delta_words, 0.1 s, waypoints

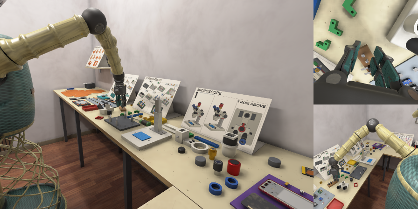R -276 332 1269, 3 100 7, -93 0 38, 35. Base. Camera 393, 0 25 97, 100 -2 0

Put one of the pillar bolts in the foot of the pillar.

R right 2 down 24 away 3 cw 1 close 12 B500500500
